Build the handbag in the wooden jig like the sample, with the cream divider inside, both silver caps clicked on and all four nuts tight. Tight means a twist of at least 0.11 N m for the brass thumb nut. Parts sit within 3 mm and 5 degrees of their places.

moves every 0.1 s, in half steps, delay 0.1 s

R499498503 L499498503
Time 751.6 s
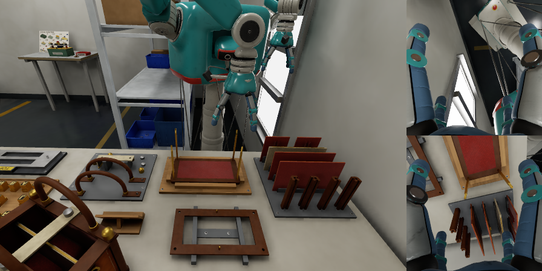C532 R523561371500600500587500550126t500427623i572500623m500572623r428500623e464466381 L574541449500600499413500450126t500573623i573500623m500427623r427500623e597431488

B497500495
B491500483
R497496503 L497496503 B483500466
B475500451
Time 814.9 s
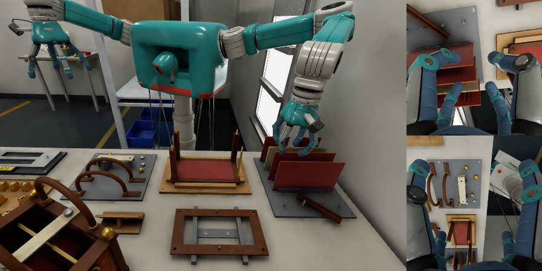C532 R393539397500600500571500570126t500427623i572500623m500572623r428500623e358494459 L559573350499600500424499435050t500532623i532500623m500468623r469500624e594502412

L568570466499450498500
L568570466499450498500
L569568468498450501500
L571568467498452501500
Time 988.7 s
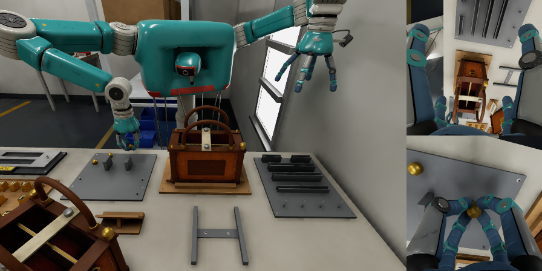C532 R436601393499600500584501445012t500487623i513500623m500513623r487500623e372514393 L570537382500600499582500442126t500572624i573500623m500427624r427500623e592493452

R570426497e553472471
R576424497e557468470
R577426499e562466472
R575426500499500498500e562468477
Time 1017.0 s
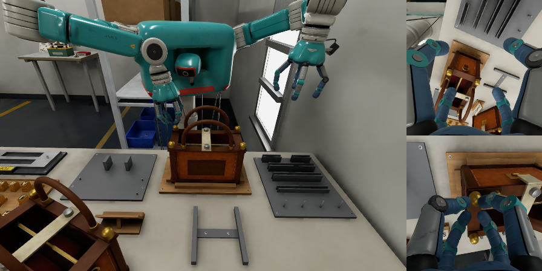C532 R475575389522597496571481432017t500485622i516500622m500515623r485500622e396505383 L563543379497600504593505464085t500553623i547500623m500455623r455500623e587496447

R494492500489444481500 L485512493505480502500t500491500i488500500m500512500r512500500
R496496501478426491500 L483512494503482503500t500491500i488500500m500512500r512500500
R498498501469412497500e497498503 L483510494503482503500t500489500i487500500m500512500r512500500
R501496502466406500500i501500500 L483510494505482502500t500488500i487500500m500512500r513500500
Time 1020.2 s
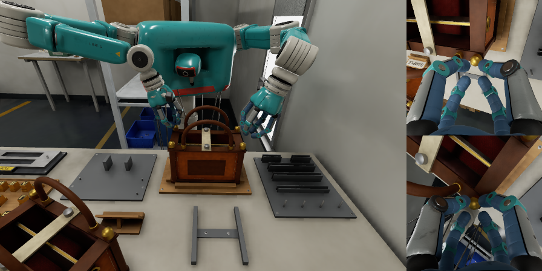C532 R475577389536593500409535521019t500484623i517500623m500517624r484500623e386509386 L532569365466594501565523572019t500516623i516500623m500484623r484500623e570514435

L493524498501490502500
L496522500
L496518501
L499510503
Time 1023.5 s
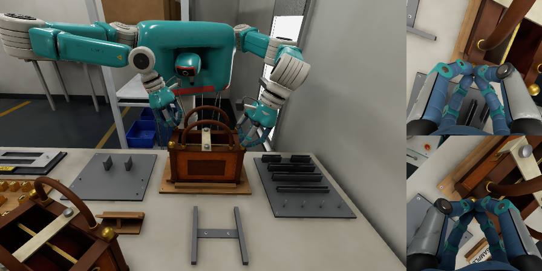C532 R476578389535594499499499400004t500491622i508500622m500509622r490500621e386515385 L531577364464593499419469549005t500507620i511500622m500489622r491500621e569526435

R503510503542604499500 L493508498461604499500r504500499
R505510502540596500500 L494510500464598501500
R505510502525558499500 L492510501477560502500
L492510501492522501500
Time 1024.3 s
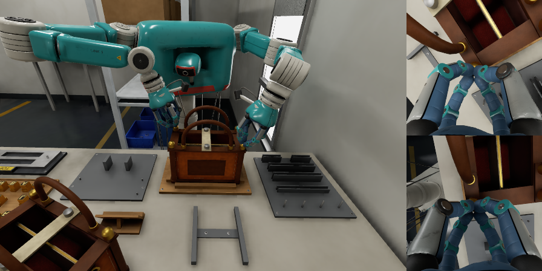C532 R476578389535594499425528440003t500492622i508500621m500508621r489500622e385517385 L531577364464593499486496599003t500507620i509500621m500490622r491500621e569527435

R497490503500492500500t500499499i499500499m500498499r504500498 L501490502503494501500t500502501i498500499m500502498r502500499
R497488503485456501500t500495501i504500501m500504501r498500500 L503488501517458500500t500506502i504500501m500497501r497500501
R499492503470418499500t500492502i508500502m500508502r493500502 L501492502532420501500t500508502i507500502m500493502r493500502
R499496503463402499500i508500502m500508502 L499496503537402501500t500507502i507500502m500493502r493500502
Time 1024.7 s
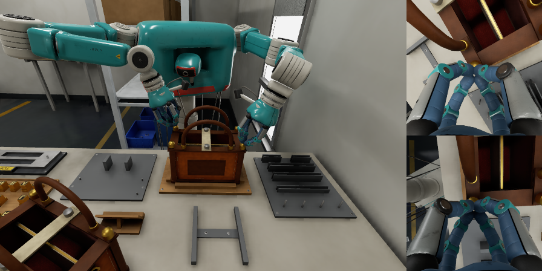C532 R475577389535594500435525428004t500491621i508500621m500508621r491500621e385515386 L531576364464593500472490595004t500509621i509500621m500491621r491500621e570526435

R498498501460398500500 L500498500539396501500
R501498502460398500500e502494499 L501496502540396500500m500497501r497500501
R499498503461398499500 L499496503539400501500
R498496501461398499500r499500500 L499498503539398501500
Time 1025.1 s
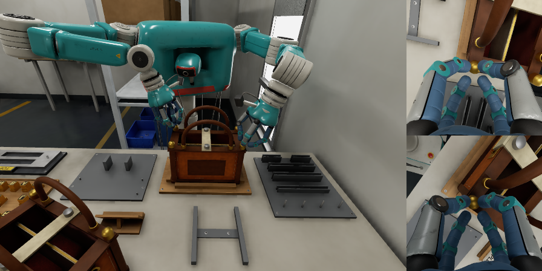C532 R475577389535594500504498400018t500484623i516500623m500516623r485500623e385515386 L531576364464593500416467543018t500516623i515500623m500485623r485500623e570526435

R498496501461398499500 L499498503540398500500
R501498502461398499500e500492500 L499496503539398501500
R499498503461398499500 L498496501539398501500
R499496503460396500500 L501498502540398500500
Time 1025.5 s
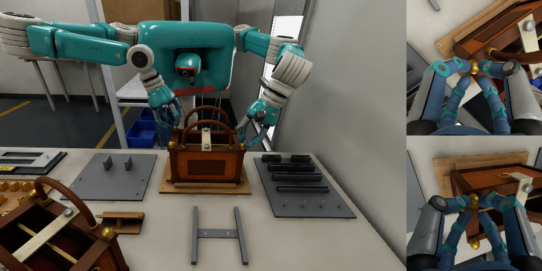C532 R475577389535594500577471444018t500484623i516500623m500516623r484500623e385513386 L531576364463593499418467453018t500516623i516500623m500484623r484500623e570525435

R499498503459396498500 L501498502540398500500
R501498502461398498500 L499498503539398501500
R501498502461398499500e502494499 L499496503539398501500
R499498503460398500500 L501498502540396500500
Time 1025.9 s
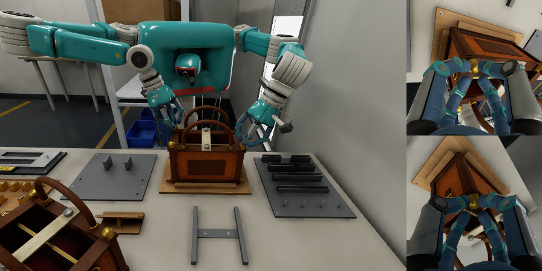C532 R475577389536593500592464514018t500484623i516500623m500516623r484500623e385514386 L531576364463593499467487406018t500516623i516500623m500484623r484500623e570524435

R499498503460398500500 L500498500540398500500
R498498501460398500500 L498496501539400501500
R500498500460398500500 L499496503539398501500
R501496502461398499500e500494500 L501498504540396500500
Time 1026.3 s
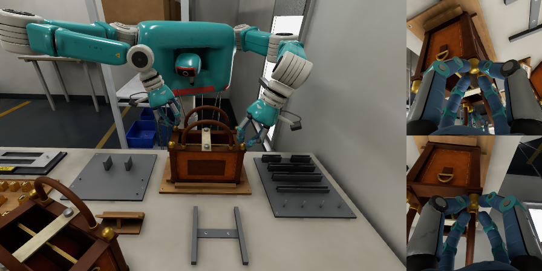C532 R475577389535594500553480583018t500484623i516500623m500516623r484500623e385513386 L531576364463593500543516411018t500516623i516500623m500484623r484500623e570522435

R499496503461396499500 L499498503540396500500
R498498501460396500500 L498496501540398500500
R499498503460398500500 L499496503540398500500
R501498502461398499500e502496499 L499498503539398501500
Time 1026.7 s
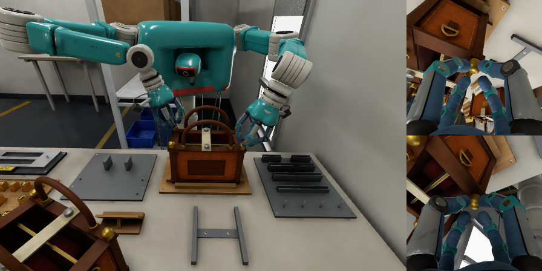C532 R475577389535594500477508597018t500484623i516500623m500516623r484500623e386512386 L531576364463593500590535475018t500516623i516500623m500484623r484500623e570521435

R501498502461398499500 L501498502539400501500
R499496503461398498500 L501498502540400500500
R499500503463406499500t500505500i496500500m500496500r504500500 L496500501536404499500t500496500i496500500m500504500r504500500
R503510501477442500500i495500500r505500500 L494508502522440500500t500495500i495500500m500505500r505500500
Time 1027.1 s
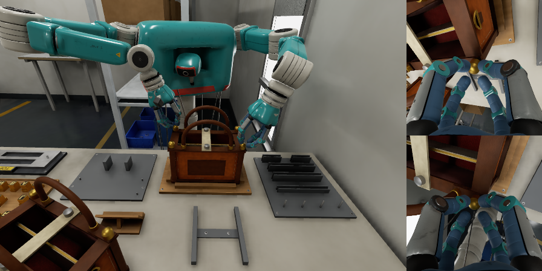C532 R475577389535594500418531548018t500484623i516500623m500516623r484500623e386512386 L531576364463593500578531554018t500516623i516500623m500484623r484500623e569519434

R507518502494486500500t500506500m500495500r505500500 L493516503504486500500m500505500
R505512502515540501500t500506500i495500500m500495500r506500500e511502496 L494514502485540499500t500495500i495500500m500506500r505500500
R501504502532582501500t500502499i497500499m500497499r504500498 L494506502470582499500t500498499i497500499m500503499r503500499
R500506500540600500500t500506496i490500494m500490494r510500494 L496508501463602499500t500494497i491500495m500509495r509500495
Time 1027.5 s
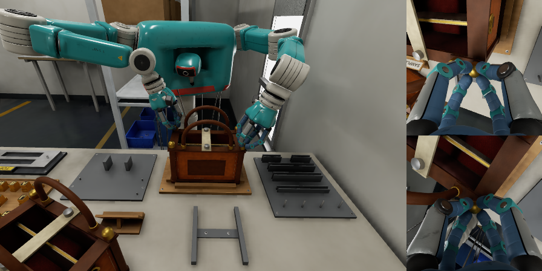C532 R476579389535594499412533535011t500489624i513500624m500514624r487500624e387512385 L530577364464593499570528566011t500512623i512500624m500487624r487500624e569520434

R500506500540604500500i490500494m500489494 L496508500461606499500i492500495
R501506502541606502500t500505497i491500495r508500495 L494508502460606500500
R501506502541606502500i492500497r505500498 L494508502460606500500i493500497
R501506502542606499500e502504499 L494506502460606500500
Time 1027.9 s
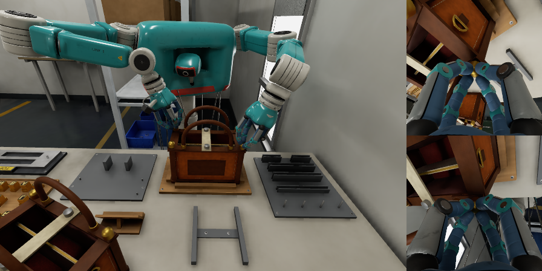C532 R476579389535593499463515592009t500490622i512500622m500513623r490500622e387514385 L530577364464593499593536491008t500511623i511500622m500489623r488500623e569522434

R501506502542604499500 L494508502461604499500
R501506502543604501500 L496508501461604499500m500506497r506500497
R501508502543604501500m500494497r506500497 L496508501460606500500
R501508502541604502500 L494508502460606500500
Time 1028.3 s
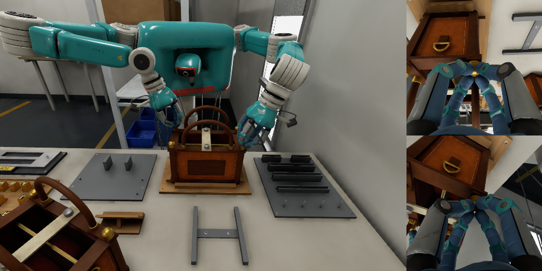C532 R476578389536593499540485591006t500491622i512500623m500511622r491500622e386514385 L530577364464593499556521420008t500511623i510500622m500490622r489500622e569523434

R501508502541604502500 L494508502461604499500
R503508501540604500500 L496510501461604499500t500494497i494501498m500505498r504501498
R503508503542604499500e499508498 L496510500460606500500t500495497i493500496m500506497r505500497
R503508503542606499500e506506498 L496510500460606500500r504500498
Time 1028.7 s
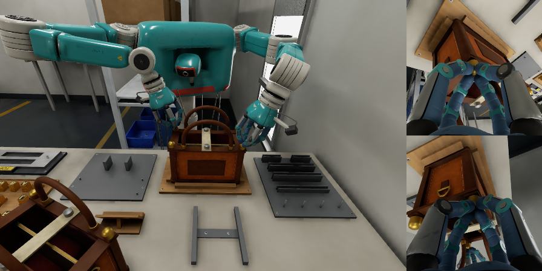C532 R476578389535594499589467530005t500492621i512500623m500510622r491500622e386516385 L530577364464593499483493402006t500510622i511500622m500490621r491500621e569524434

R503510501543606501500 L496510500460606500500i493500496
R503510501543604501500 L494510500460606500500
R503510503542604499500 L494510500460604500500
R503510503542604499500 L494512500460606500500
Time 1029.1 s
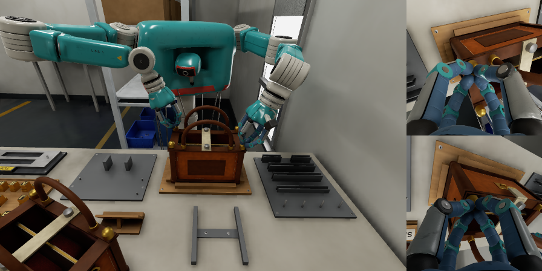C532 R476578389535594499581469449004t500491622i511500623m500508621r491500621e386517385 L531577364464593499420469448004t500508621i511500622m500491621r492500620e569525435

R503510503542604499500e506512498 L494512500460606500500i493500497
R505510502542604499500e506508498 L494512500461606499500e496512501
R505510502542604499500r505500498 L494512500461606499500
R505512502542606499500 L494512500462606501500
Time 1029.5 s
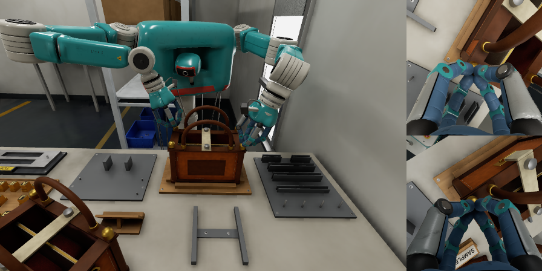C532 R476578389535594499519492402002t500492622i509500622m500507620r491500621e385518385 L531577364464593499410466529004t500508621i510500622m500491621r493500619e569526435

R505512502542606499500 L492512501460606502500
R504512500542604499500 L492512501460606500500
R504510500540596500500e505510496 L492512501464598501500
R504510500526562501500 L492512501478562500500
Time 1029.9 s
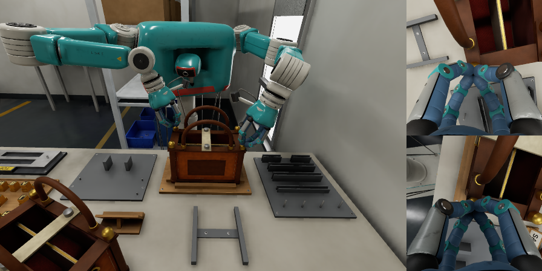C532 R476578389535594499445520419001t500492621i509500622m500506619r490500621e385520385 L531577364464593498460486590003t500508621i509500622m500491621r494500618e569527435

R504512500511524500500 L493512503494524500500t500499500
hold
hold
R500500500i496500498 L497500503m500505498
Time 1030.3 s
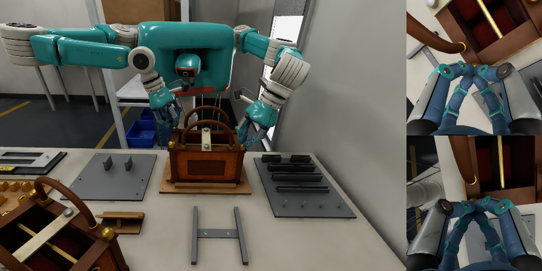C532 R476578389535594499425528440000t500493621i509500621m500506619r490500621e385520385 L531577364464593499485495599003t500508621i508500621m500491621r494500619e569527435

R496490501498494501500t500499500i498500499m500501502r503500499 L501492502503494501500t500501500i498500499m500502499r499500502
R496490501483458500500t500495501i504500501m500506503r497500501 L503490501517458500500t500505501i504500501m500497501r494500503
R499492503470418499500t500492502i507500502m500509504r493500502 L501492504530420501500t500508502i508500502m500493502r491500503
R499496503463402499500t500493502i507500502m500508503r493500502 L499496503537402501500m500493502
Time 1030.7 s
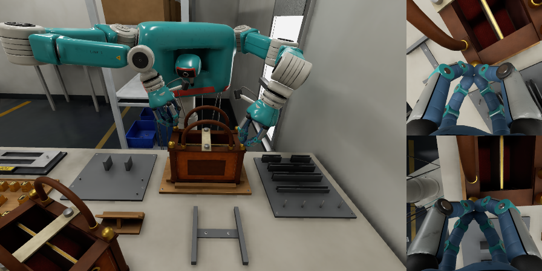C532 R475577389535594500434524429003t500491622i509500622m500508621r491500621e385519386 L531576364464593500472489595005t500509621i509500621m500491621r492500621e569527435

R498498501461398499500t500495501i505500501e500492500 L501498502540398500500e498498501
R498498501460398500500m500503500 L499498503540398500500
R498496501460398500500 L499498503539398501500
R499498503461396499500 L501498502539398501500
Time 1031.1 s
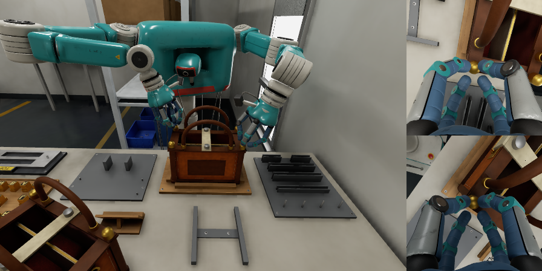C532 R475577389536593500503499400018t500484623i516500623m500515623r485500623e385518386 L531576364464593500416467544018t500516623i515500623m500485623r484500623e570526435

R501498502461398499500 L501496502539398501500
R499498503460398500500e500490500 L498496501540396500500
R499498503460398500500 L498496501539398501500
R501496502461396499500 L499498503539398501500
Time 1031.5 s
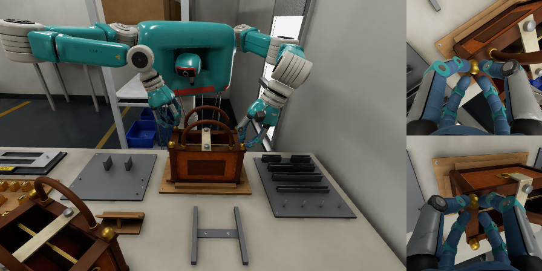C532 R475577389535594500572473436019t500484623i516500623m500516623r484500623e385517386 L531576364463593500414466463018t500516623i516500623m500484623r484500623e570525435

R501498502461398499500 L501498502540398500500
R498498501460398500500 L501498502540398500500
R498498501461398499500 L499496503539398501500
R499498503461398499500e500494500 L499496503539398501500
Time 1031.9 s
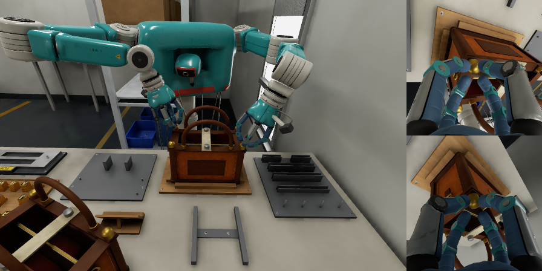C532 R475577389535594500593465514019t500484623i516500623m500516623r484500623e385517386 L531576364464593500468487406018t500516623i516500623m500484623r484500623e570524435

R501498502460398500500 L499498503540398500500
R501496502460398500500 L498498501540398500500
R499498503461398499500 L500498500539398501500
R499496503461396499500 L501496502539396501500
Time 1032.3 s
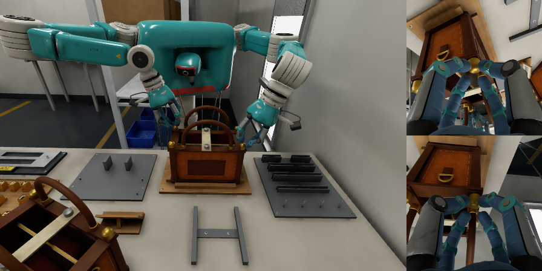C532 R475577389535594500553480582019t500484623i516500623m500516623r484500623e385516385 L531576364464593500543517411018t500516623i516500623m500484623r484500623e569523435

R499496503461398499500e498492501 L500496504540398500500
R500498500461398498500 L499498503540400500500
R498498501459398498500 L498498501539398501500
R499498503460398500500 L498496501539398501500
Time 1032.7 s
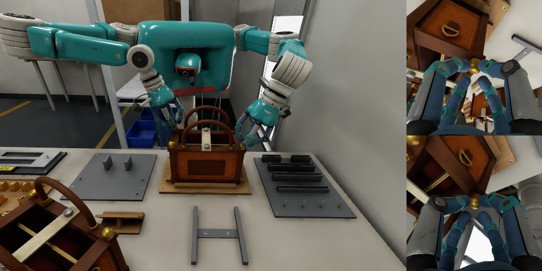C532 R475577389535594500478508597019t500484623i516500623m500516623r484500623e385515386 L531576364463593500590535475018t500516623i516500623m500484623r484500623e570522435

R500498504461398499500 L501496502540398500500
R501498502461398499500e500490500 L501498502540398500500
R500498500463406499500t500504500i496500500m500496500r505500500 L499500503536406499500t500496500i496500500m500505500r504500500e501488502
R503508501477442500500t500505500i495500500 L495508504522442500500t500495500i495500500
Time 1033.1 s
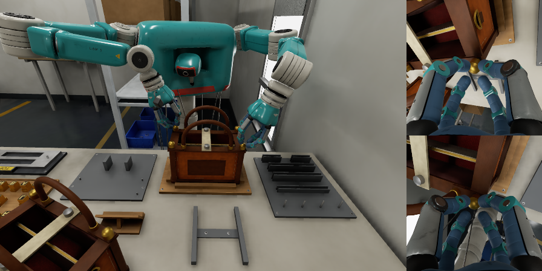C532 R475577389535594500418531547019t500484623i516500623m500516623r484500623e385514386 L531576364464593500578531555018t500516623i516500623m500484623r484500623e569520434

R507518502494486500500t500505500i495500500m500496500r506500500 L492516501504486500500t500495500i495500500m500506500r504500500
R505514502515540501500t500505500i495500500m500495500r506500500 L492514501485540501500t500495500i494500500m500506500r505500500
R501506502532582501500t500501499i498500499m500499499r503500498 L494506502470582499500t500498499i497500499m500503499r502500499
R502506499539600501500t500505497i491500495m500492496r510500494 L496508501461600499500t500493496i491500495m500509495r509500495
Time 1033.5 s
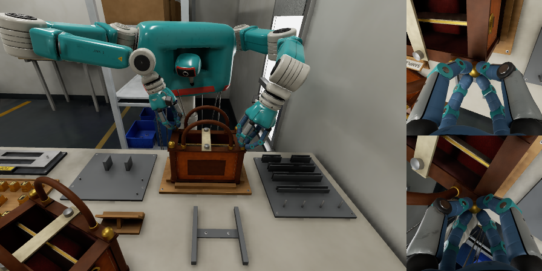C532 R476579389535594500416532543011t500488624i513500624m500513624r487500625e386515385 L530577364463593499575530559010t500512624i512500624m500488624r487500624e569520434

R502506499540604500500i490500495m500491495r511500493 L494510502461606499500t500494496
R501504502540604500500i491500496 L496508501461604499500
R501506502540604500500r509500496 L496508501460604500500i494500497
R503506501543604501500r507500497e501506497 L496508501460606500500
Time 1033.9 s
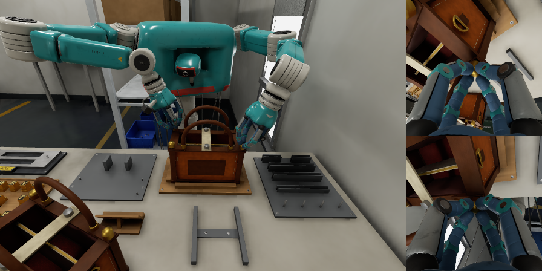C532 R476579389536593499464514592009t500490622i512500623m500512623r490500622e386517385 L530577364464593499593536491008t500512623i511500622m500490623r488500623e569522434

R503506501543602501500 L496508501461604499500m500506496r506500497
R501508502540606500500 L496508501460606500500
R501508502540606500500i490500495m500494497 L496508501460606500500
R503508501543604501500 L496508500460604500500
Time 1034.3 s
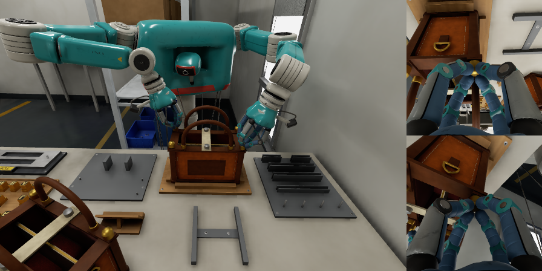C532 R476579389536593499540486591007t500490622i512500623m500511622r490500622e386518385 L530577364463593499556521420008t500512623i510500622m500490622r489500622e569523434

R503508501543604501500e501508497 L494508500460604500500
R503508501540604500500e501508497 L494508500459606498500i493500497m500507497
R503508501540604500500e501510497 L496510500460606500500
R503508501543604501500m501496498 L496510500460604500500
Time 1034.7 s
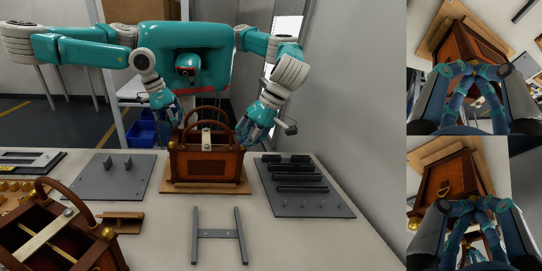C532 R476579389536593499589466530005t500491621i512500623m500509621r491500622e386519385 L530577364464593499482492402006t500510622i511500622m500491621r491500621e569524434

R503510501543604501500m501498499 L496510500460604500500
R503510501542604499500i493500497m500497499r507500497 L493510498460606500500
R503510501542604499500 L493510498460606500500
R503510503543606501500 L493510498460606500500
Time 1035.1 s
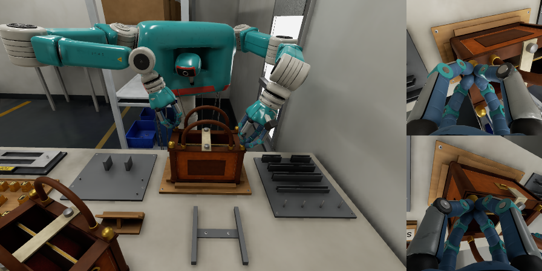C532 R476578389535593499581469450004t500490622i511500622m500507620r491500622e385520385 L531577364464593499420469448004t500508621i511500623m500491621r492500620e569525435

R503510503543606501500e506512498 L492512501460606500500
R503510503542604499500e502510499 L492512501460606500500
R503512503542604499500e502512499 L492512501461604499500
R505512502542604499500 L492512501461604499500m500506498
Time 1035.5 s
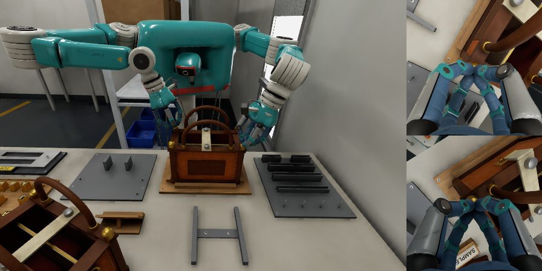C532 R476578389535594499518492402002t500491622i509500622m500507620r491500622e385521385 L531577364464593499411466529003t500508621i510500622m500491621r493500619e569526435

R505510502540604500500 L492512501462606501500
R505510502540604500500m500499500 L493512503462606501500
R507510502538598499500 L493512503464600501500
R506510500525562499500 L493512503477564500500
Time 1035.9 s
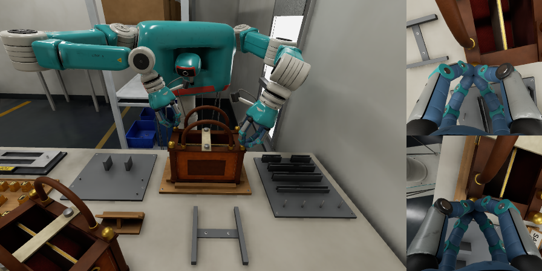C532 R476578389535594499444520419001t500492621i509500622m500506619r490500622e385523385 L531577364464593499459485590003t500507621i508500621m500491622r493500619e569527435

Lt500499500
hold
R504512500502502499500
hold
R504510500 L494510502
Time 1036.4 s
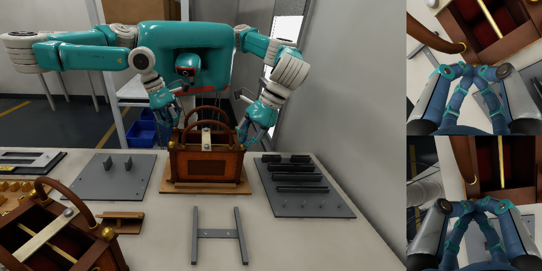C532 R476578389535594499425528439000t500492621i509500621m500506619r490500623e385524385 L531577364464593499485496599003t500508621i508500621m500491622r493500619e569527435

R500500500t500499500i498500499m500502502r504500498 L499502503t500501501i499500499m500503498r499500502
R498490501500494500500t500495501i503500500m500507503r498500499 L503492503504496500500t500505502i504500501m500497500r494500503
R498490501485458499500t500492502i507500502m500510504r494500501 L503490503517458500500t500508502i508500502m500493501r491500504
R496492501468420499500i507500502r493500501e498484501 L501492502530418500500r492500503
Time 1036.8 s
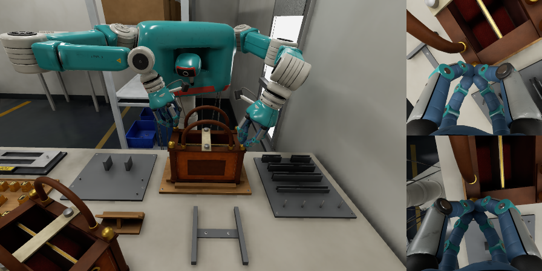C532 R476578389535594500427528438003t500491621i509500621m500508620r491500622e384524386 L531577364464593500484494599005t500509622i509500621m500491622r492500620e569527435

R497496503461402499500 L499496503537402501500i506500501
R499496503461398499500m500503501 L499498503539400501500
R500498500461398499500 L500498500539400501500
R500498500460398500500 L499498503540398500500
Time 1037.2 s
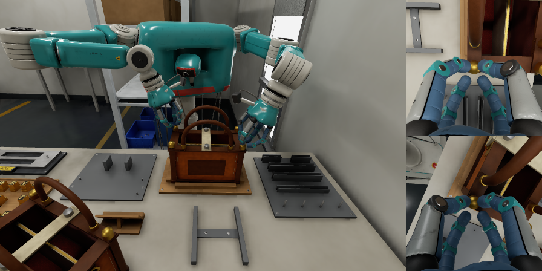C532 R475577389535594500484506401018t500484623i515500623m500515623r485500623e384522386 L531576364464593499427472562018t500516623i516500623m500485623r485500623e570526435

R499498503460398500500 L499496503540396500500
R499498503461398499500e502490499 L499496503539398501500
R499498503461398499500 L501498502539398501500
R501496502460398500500 L501498502539398501500
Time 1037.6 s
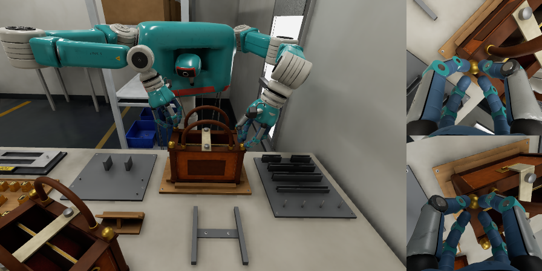C532 R475577389535594500558478421019t500484623i516500623m500516623r484500623e384521386 L531576364464593500408464483018t500516623i516500623m500484623r484500623e570525435

R499498503460398500500 L498498501539398501500
R499498503461398499500 L498498501540398500500
R498498501461396499500 L499498503540398500500
R500498500460396500500 L499496503539398501500
